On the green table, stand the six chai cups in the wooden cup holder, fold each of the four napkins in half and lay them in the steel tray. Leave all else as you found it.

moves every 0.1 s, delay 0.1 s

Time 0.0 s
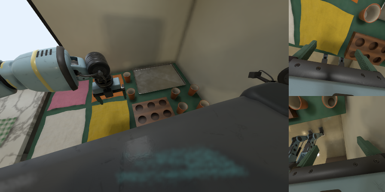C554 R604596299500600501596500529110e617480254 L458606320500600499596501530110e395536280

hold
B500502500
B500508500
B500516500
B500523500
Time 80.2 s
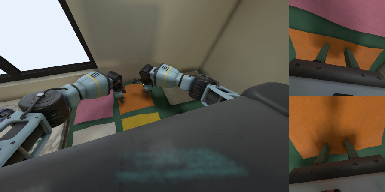C554 R502649365500600500474500597044e564580320 L456650350500600500473500596044e423566288

hold
R500502500500500500497 L500501500500500500497
hold
R501502500500500500497 L499501500500500500497
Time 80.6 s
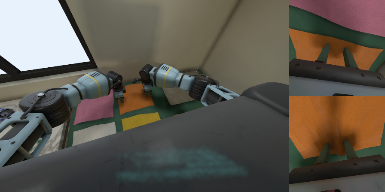C554 R502649365500600500474500597039e564580320 L456650351500600500473500596039e423566288

hold
R500502500500500500497 L500501501500500500497
hold
R500502500500500500497 L500501500500500500497
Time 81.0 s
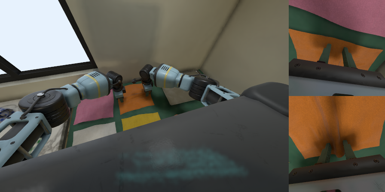C554 R502649365499600500474500597034e564580320 L455650350500600500473500596033e423566288

hold
R501502500500500500497 L500501500500500500497
hold
R500502500500500500497 L500501501500500500497
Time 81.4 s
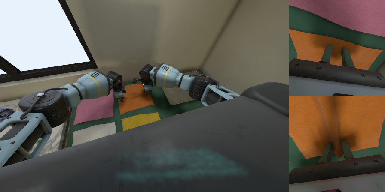C554 R502649365499600500474500596029e564580320 L456650350500600500473500596027e423566288

hold
R500502501500500499497 L500501500500500500497
hold
R501502500500500500497 L500501500500500500497
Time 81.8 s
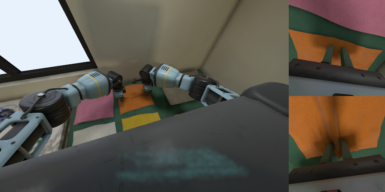C554 R502649365500600500474500596024e563580320 L455650350500600500473500596022e423566288

hold
R501502500500500500497 L500501501500500500497
hold
R500502500500500500497 L500501500500500499497
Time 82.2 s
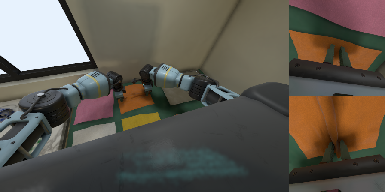C554 R502649365500600500474500596019e564580320 L456650350500600500473500596016e423566288

hold
R500502500500500500497 L500501500500500500497
hold
R501502500500500500497 L500501500500500500497
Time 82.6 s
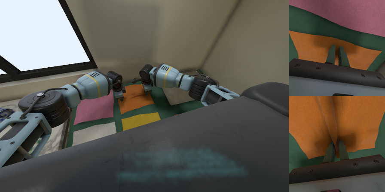C554 R502649365500600500474500596014e564580320 L456650350501600500473500596011e423566287

hold
R501502500499500500497 L499501501500500500497
hold
R500502501500500499497 L500501500
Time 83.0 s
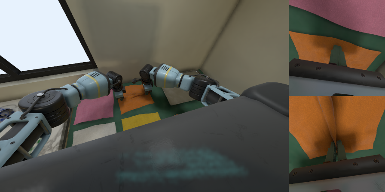C554 R502649365499600500474500596006e564580320 L456650350500600500473500596000e423566288

hold
hold
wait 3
L500501500500500500540
L500501500500500500540
